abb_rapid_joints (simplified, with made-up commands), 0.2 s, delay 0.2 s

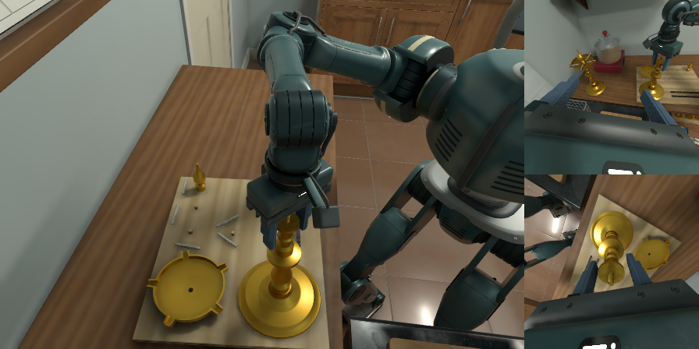R joints 113 23 -96 77 -70 98 -33, 507 -101 227, -1 -1 -100, 100 -4 -1, 51. L joints 79 63 -16 131 -93 87 13, 385 219 419, 82 -44 -37, -56 -74 -37, 110. Torso joints 319. Base. Camera 740 126 667, -45 -55 -70, -79 62 1
T_ROB_R: MoveAbsJ [113.4,22.6,-96.2,76.8,-69.6,98.3,-33.5], v10, fine, tool0;
T_ROB_R: g_MoveTo 51.2;
T_ROB_L: MoveAbsJ [79.5,63.0,-16.1,131.2,-92.6,87.4,13.0], v10, fine, tool0;
T_ROB_L: g_MoveTo 110.0;
Set_torso [318.8];
Set_base [0.0,0.0,0.0];

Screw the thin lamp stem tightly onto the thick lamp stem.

T_ROB_R: MoveAbsJ [110.3,22.8,-91.4,76.9,-73.0,101.1,-86.6], v100, fine, tool0;
Set_base [-0.2,0.1,0.0];
